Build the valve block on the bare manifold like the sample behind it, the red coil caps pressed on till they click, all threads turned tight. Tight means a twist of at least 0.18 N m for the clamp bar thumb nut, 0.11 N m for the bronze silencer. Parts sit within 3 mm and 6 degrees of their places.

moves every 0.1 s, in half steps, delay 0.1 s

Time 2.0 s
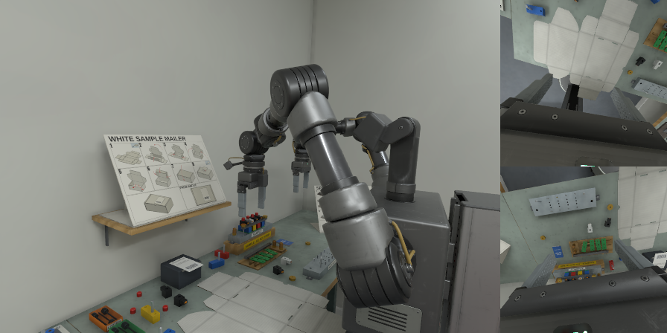C507 R555564570500600500450500413110e615493550 L500564474500600500550500587110e522479408

hold
R500496500 L500496500
R500486500e500486500 L500486500e500488500
R500474500e500472500 L501474498e500472500
R501460498e500462500 L501462498e500460500
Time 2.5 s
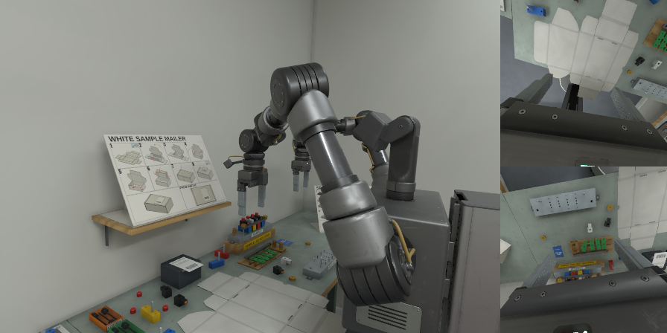C507 R555561570500600500450500413110e615490550 L500561474500600500550500587110e522476407

R501452498e499456497 L501452498e503456499
R500446500e498452495 L500446500e503454497
R500450500e499454497 L500450500e501456498
R500456500e500456500 L500456500e500458500
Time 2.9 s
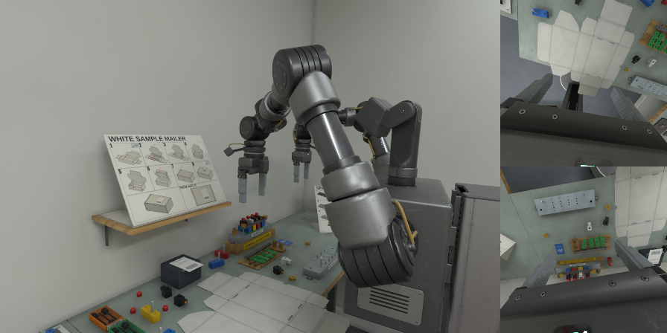C507 R555551570500600500450500414110e615480549 L500550474500600500550500587110e523467407

R500458500e500458500 L500458500e500458500
R500456500e500458500 L500458500e500458500
R501460498e500458500 L500460500e500458500
R501460498e500460500 L498460499e500458500
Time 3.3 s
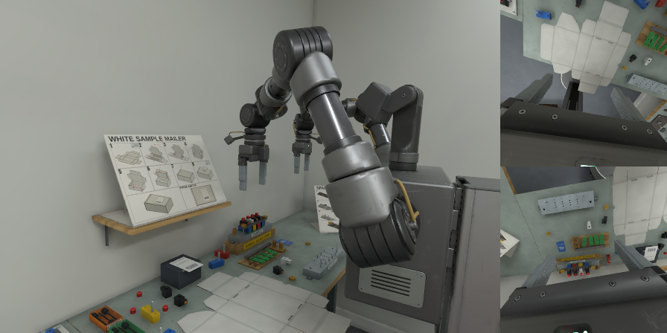C507 R555542570500600500450500414110e615472549 L500542474500600500550500587110e523458407

R500458500e500458500 L498458499e500458500
R498460499e499458502 L500458500e498458499
R498460499e499458502 L500460500e498458499
R500456500e500458500 L500458500e500456500
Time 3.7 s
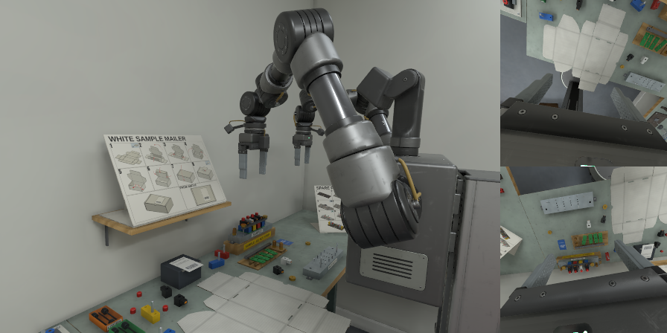C507 R555533570500600500450500413110e614463549 L500533474500600500550500587110e522449407

R500456500e502458501 L501458498e500458500
R501460498e502458501 L501460498e498458499
R501468498e502464505 L501468498e495460502
R500480500e501476507 L500480500e497472503
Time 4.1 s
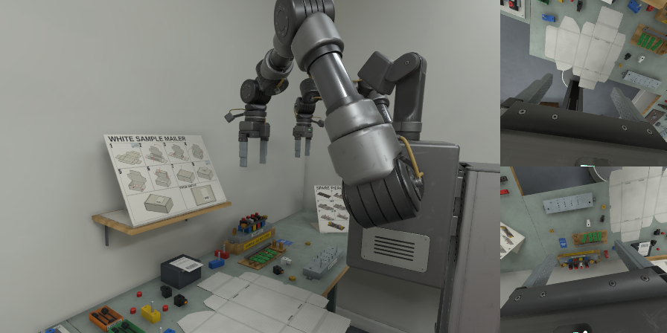C507 R555525569500600500450500413110e615454550 L500525474500600500550500587110e522440407

hold
hold
hold
hold
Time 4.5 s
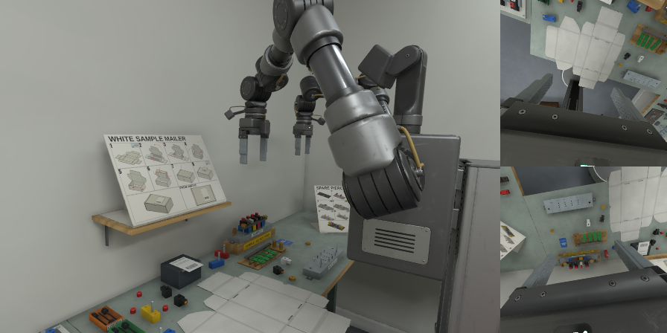C507 R555524570500600500450500413110e615453550 L500524474500600500550500587110e522439408

hold
R501498498 B500500502
B500500510
B500500523
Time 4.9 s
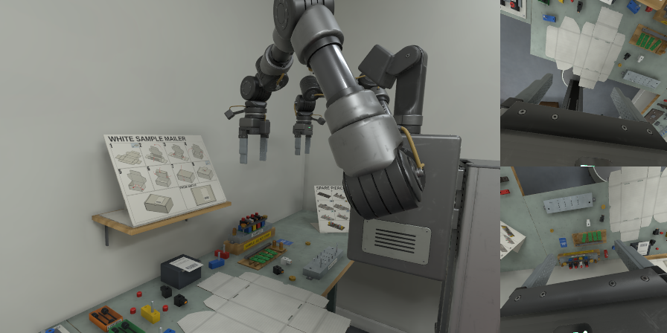C507 R554524569500600500451500413110e614453551 L500524473500600500549500587110e522439407

R496500498 B500500537
R493498495 L496500494 B500500549
B500500559
B500500567
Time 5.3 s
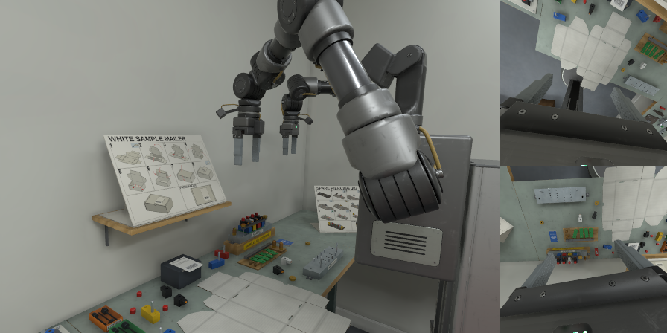C507 R532524561500600500463500407110e595453551 L493524459500600500536500593110e525439396

R499498497 B500500571
L501498498 B500500574
B500500574
R501500498 B500500572
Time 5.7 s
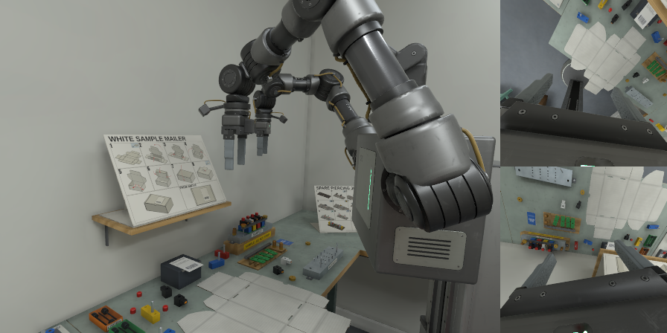C507 R503524543500600500485500401110e566453546 L487524434500600500515500599110e531439379

B500500567
B500500559
B500500551
R503500503 B500500539
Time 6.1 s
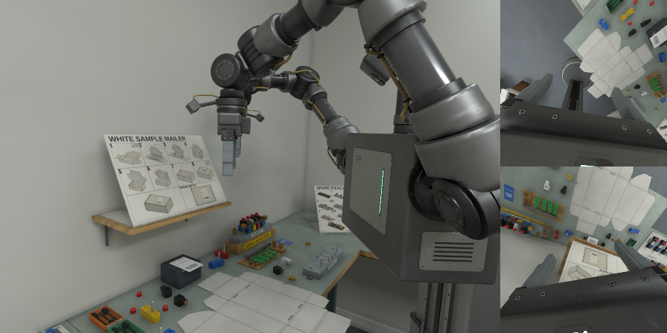C507 R481524522500600500503500400110e543453538 L486524412500600500496500600110e540439367

L502500505 B500500526
R504500506 B500500512
hold
L500498504
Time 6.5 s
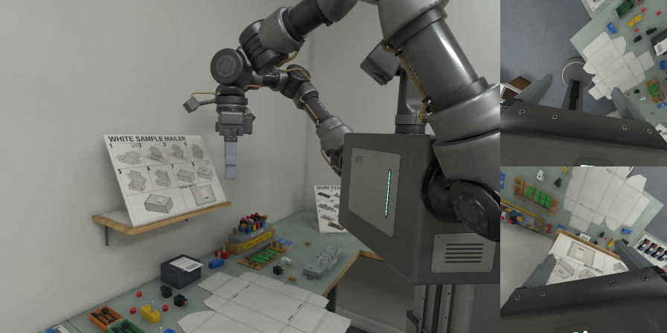C507 R477524516500600500508500400110e537453535 L487524407500600500491500600110e543439364

hold
hold
hold
R509510508500494500500e512500507
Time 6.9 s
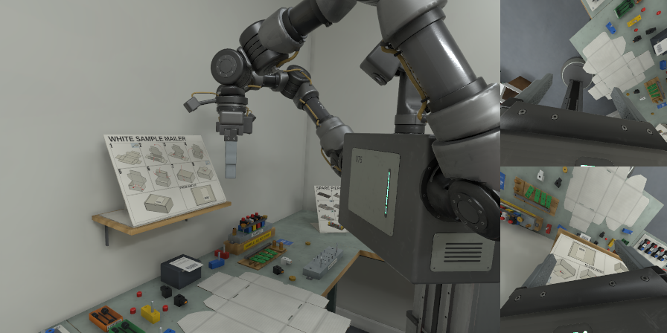C507 R477524517500600500508500400110e537453535 L487524407500600500492500600110e543439365

R520526524500484500500e523500518
R535544546500472500500e533514540
R545558561500462500500e539526556
R554572571500454500500e551530559
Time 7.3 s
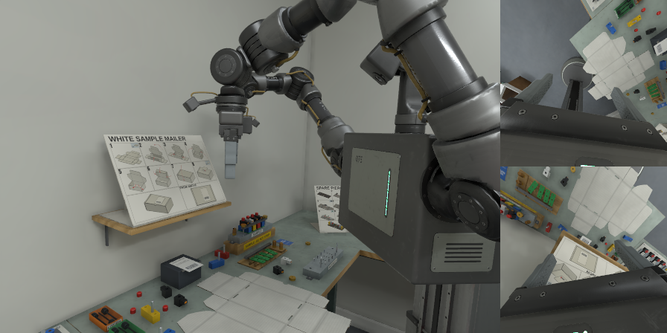C507 R483533525500600500526500404110e544456543 L487524407500600500492500600110e542439365

R558580577500446500500e554536561
R560584578500442500500
R561584576500440500500
R559584576500438500500e548542549
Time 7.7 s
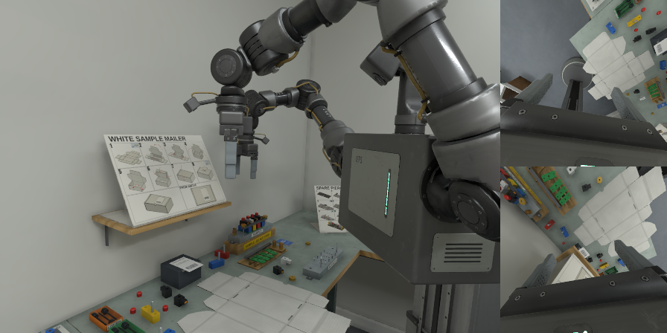C507 R496550541500600500563500422110e555466556 L487524407500600500492500600110e543439365

R558586577502434501500e550540541
R559586580502430501500e549550543
R558588577502428501460e547558542
R555588578503426499460
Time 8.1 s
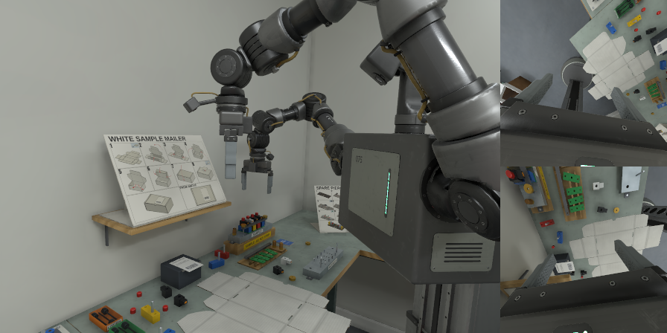C507 R508568557499600499592500461108e565476565 L487524407500600500492500600110e542439365

R555588578503426499460
R554588578502422501460
R554590576502422501460
R554592576502418501472
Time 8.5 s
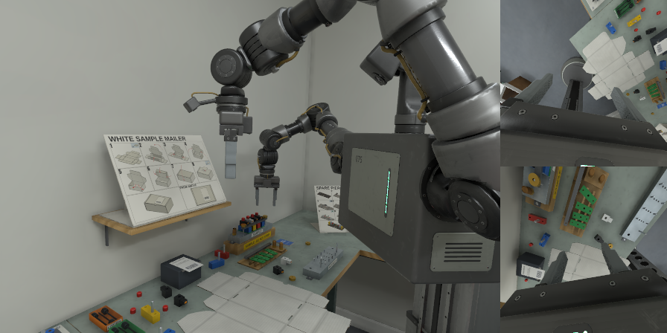C507 R519588573500600500599500516050e572485570 L487524407500600500492500600110e542439365

R552592575502416501500
R551594574502416501500
R549596573503416499500
R546598570502416501500
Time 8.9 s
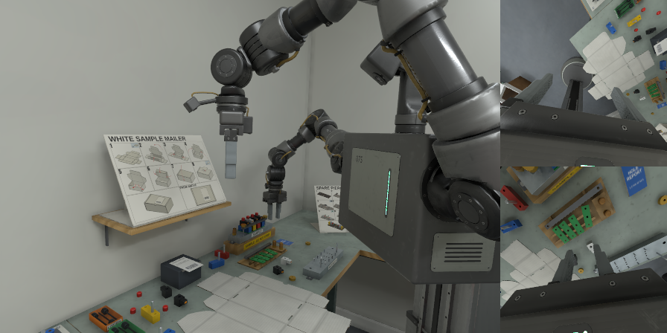C507 R530608588500600499572500570036e571493573 L487524407500600500492500600110e542439365

R546596566502418501500
R540590559502428501500
R531578548502442501500
R522560534502458501500
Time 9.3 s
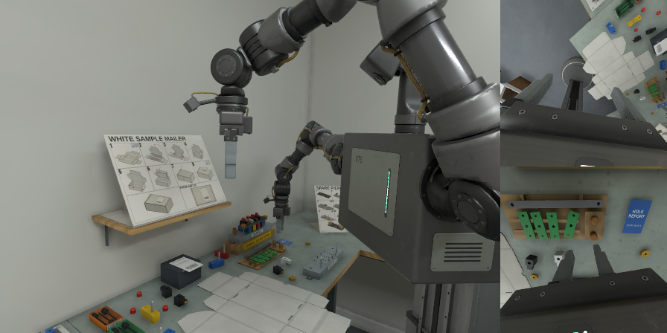C507 R539627600500600500528500596036e568506576 L487524407500600500492500600110e542439365

R513540521502474501500
R507520509500486500500
hold
hold
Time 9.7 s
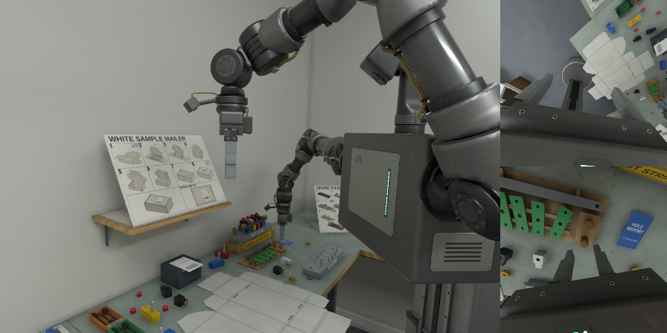C507 R540632603500600499515501599036e567511576 L487524407500600500492500600110e542439365

hold
hold
R497512503
R496526505503502499500
R497542503
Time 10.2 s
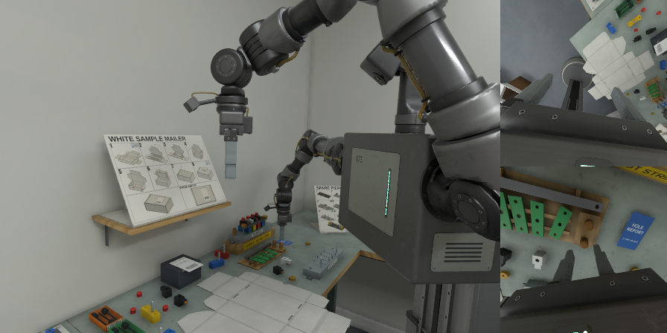C507 R540635604500600500516500599036e567514576 L487524407500600500492500600110e542439365

R497550501
R500546500
R500532500
R500516500
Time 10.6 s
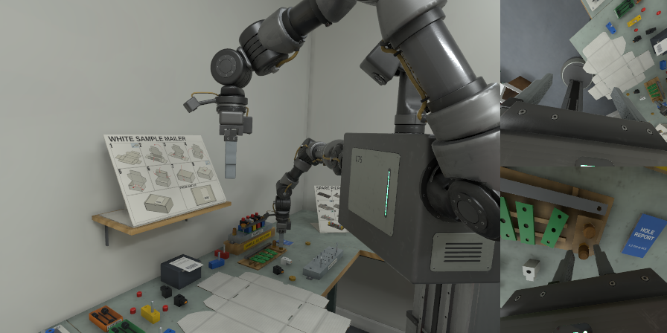C507 R540644604500600500516499599036e566523577 L487524407500600500492500600110e542439365

R500504500500500500474
hold
hold
hold
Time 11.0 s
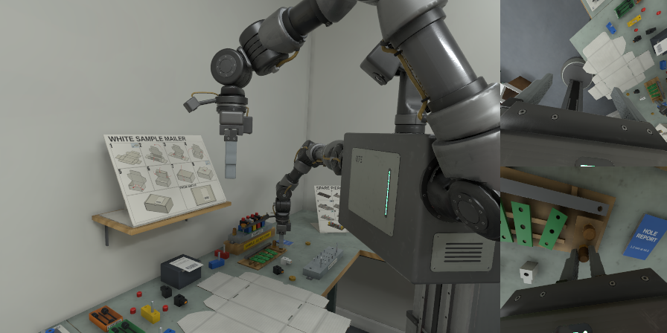C507 R540645604501600500516499599018e566524577 L487524407500600500492500600110e542439365

R500496500
R500480500
R502464494500496500500
R510460478500484500500
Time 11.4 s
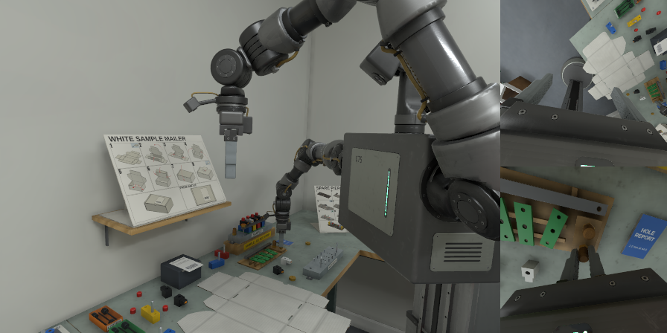C507 R540641604500600501515499599018e566520577 L487524407500600500492500600110e542439365

R519466456500470500500
R531476433500452500500
R540486413500436500500
R546492400498426499500
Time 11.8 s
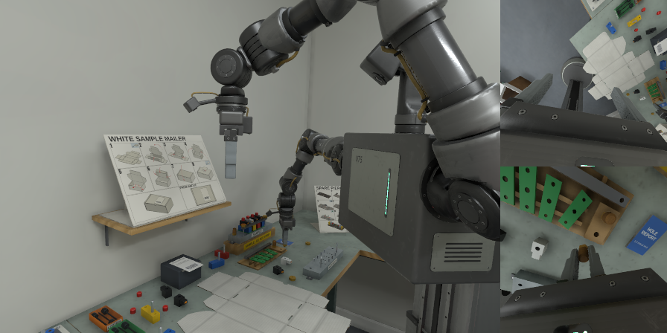C507 R545636591500600501482499598018e566508576 L487524407500600500492500600110e542439365

R547494396498424499500
R546494394498424499500
R548494394498424499500
R548494394498424499500
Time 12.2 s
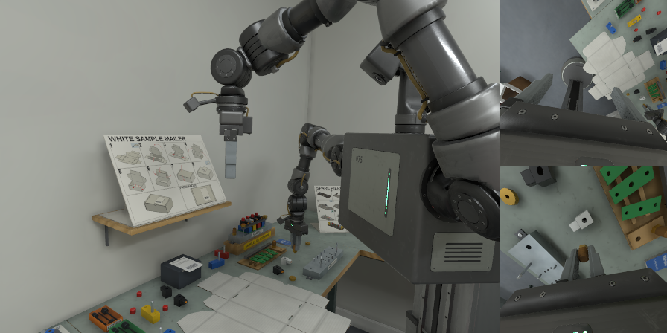C507 R555635569500600501433499574018e566503575 L487524407500600500492500600110e542439365

R546494398500426500500
R539500410500434500500
R534506427498446499500
R523516453498464499500
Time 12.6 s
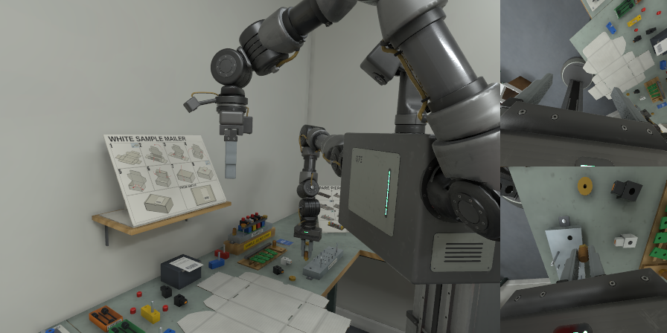C507 R563635550500600501406500535018e566506575 L487524407500600500492500600110e542439365

R511520474500480500500
R505514489
hold
hold
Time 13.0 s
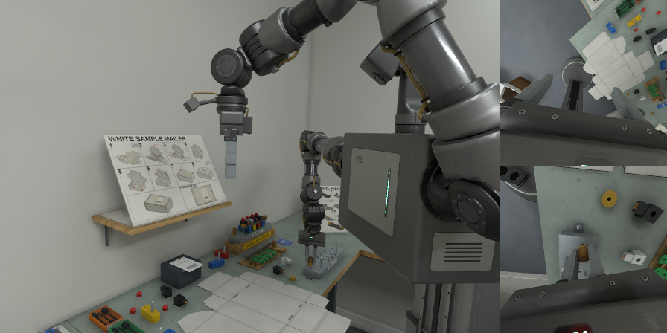C507 R565637547500600501404500527018e566511576 L487524407500600500492500600110e542439365

hold
R500500500
R502502501498500499500
R504504500
R503506499
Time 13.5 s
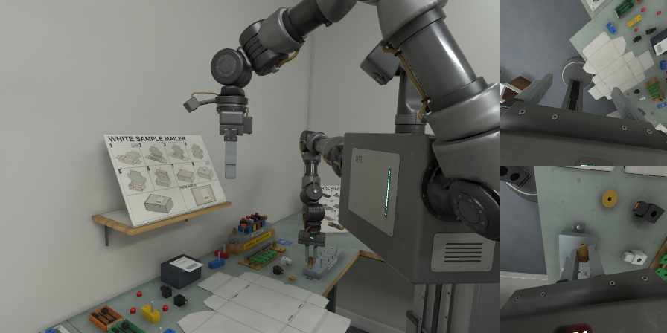C507 R565638547500600500404500527018e566511576 L487524407500600500492500600110e542439365

R501508498
R501508498
R500508500
R500508500
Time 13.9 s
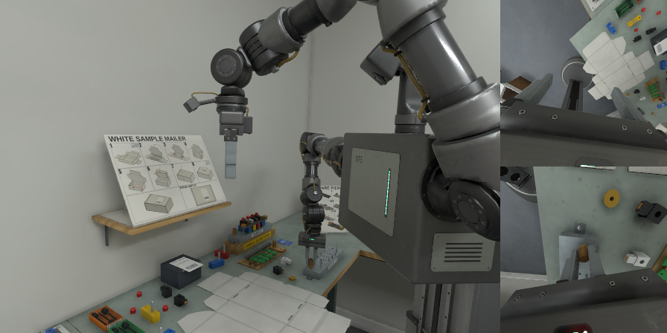C507 R565640546500600500404500527018e566513576 L487524407500600500492500600110e542439365

R500508500
hold
R500500500
hold
hold
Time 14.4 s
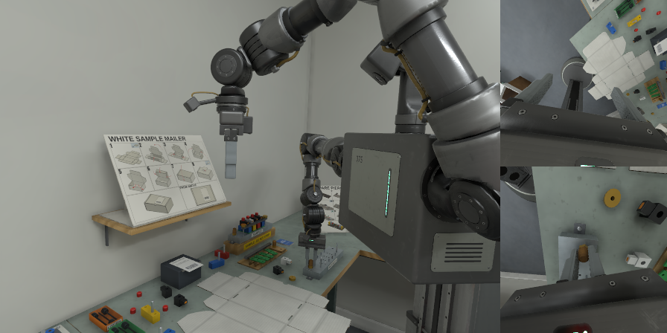C507 R565640546500600500404500527018e566514576 L487524407500600500492500600110e542439365

hold
hold
hold
R500500500500546500504
R500500500500594500500
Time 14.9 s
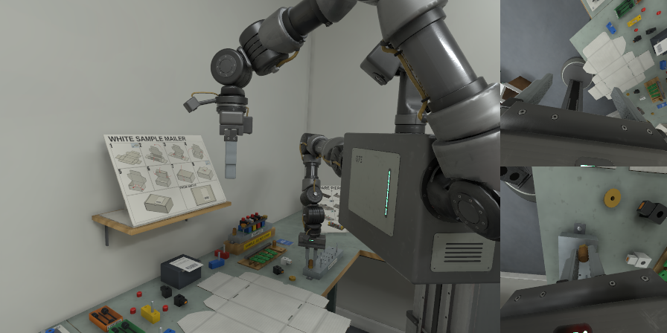C507 R565640546500600500407500538018e566514576 L487524407500600500492500600110e542439365

R500500500500616500500
R500500500501620498500
R500500500501620498500
R500500500500618500500
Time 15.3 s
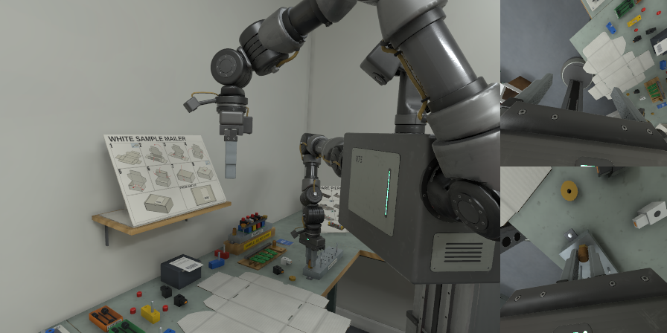C507 R565640547501600500467500595018e567514576 L487524407500600500492500600110e542439365

R500500500500618500500
R500500500500620500500
R500500500502618501500
R500500500501620498500
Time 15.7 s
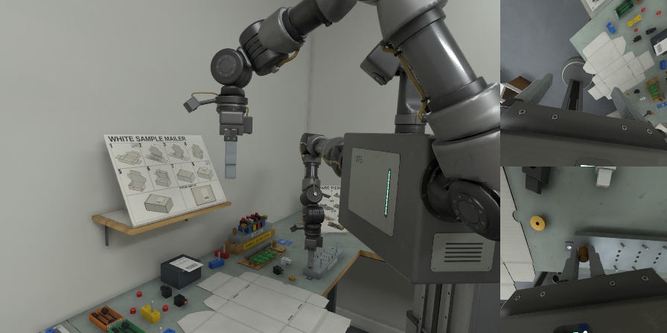C507 R565640547500600500550500586018e567514576 L487524407500600500492500600110e542439365

R500500500501618498500
R501500498501620498500
R501500498502620501500
R501500498503618499500
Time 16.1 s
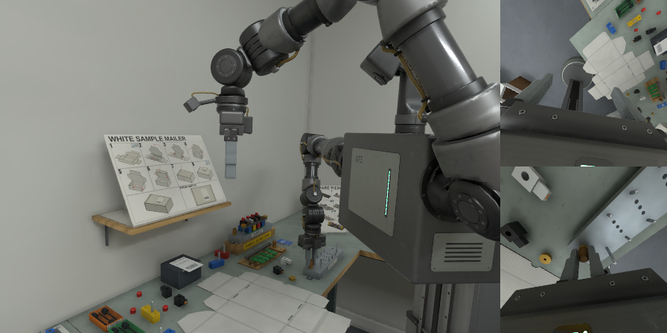C507 R565640547500600500598500518018e567514576 L487524407500600500492500600110e542439365

R501500498501618498500
R499500497500620500500
R499500497500620500500
R498500499500618500500
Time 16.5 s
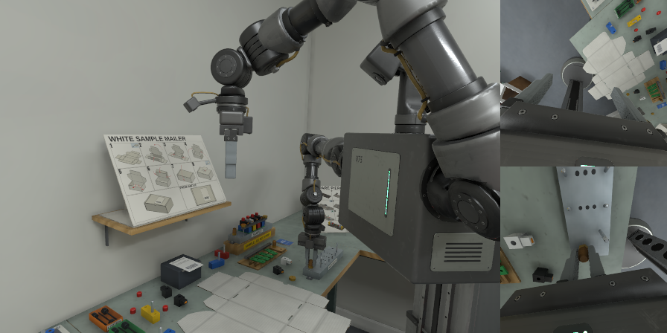C507 R565640547501600500578500437018e567514576 L487524407500600500492500600110e542439365

R498500499500618500500
R498500499500620500500
R498500499500620500500
R498500499500618500500
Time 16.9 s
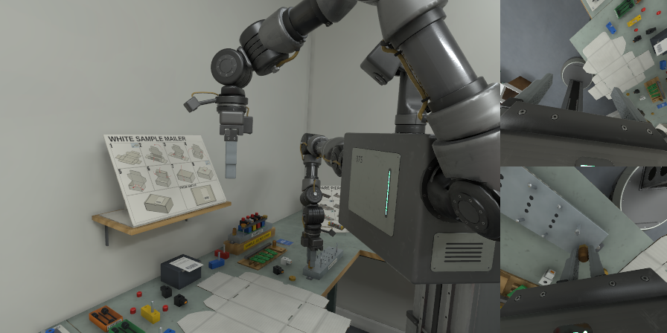C507 R566640547501600500503500400018e567514576 L487524407500600500492500600110e542439365

R498500499500620500500
R498500499502620501500
R498500499502620501500
R498500499500612500500
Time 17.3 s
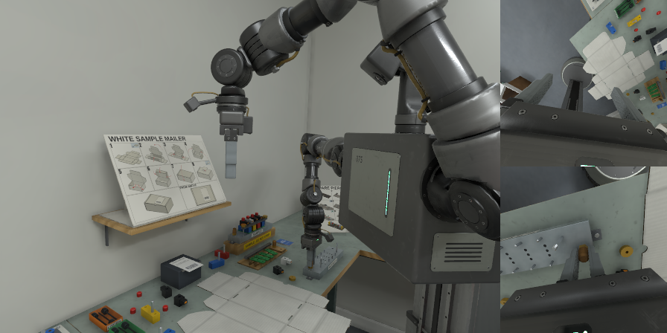C507 R565641547500600500427500432018e567514576 L487524407500600500492500600110e542439365

R500500500500572500500
R500500500500528500500
hold
hold
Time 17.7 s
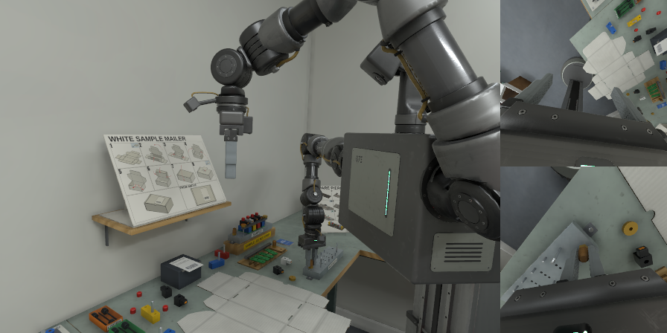C507 R565641546500600500409500459018e567514576 L487524407500600500492500600110e542439365

R498500499500500500511
hold
hold
hold
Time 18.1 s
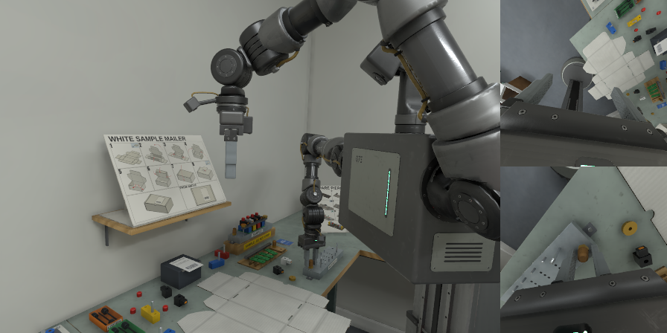C507 R565641546500600500409500459029e567514576 L487524407500600500492500600110e542439365

R502500501500492500500
R502500501500454500500
R500500500500412500500
R500500500500390500500
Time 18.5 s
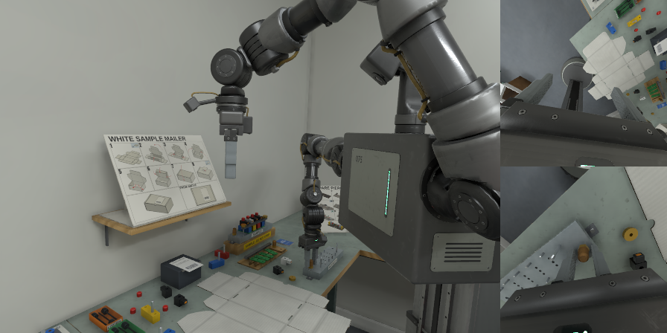C507 R565641547500600500426500432029e567514576 L487524407500600500492500600110e542439365

R501500498500386500500
R501500498500388500500
R501500498500386500500
R500500500500386500500
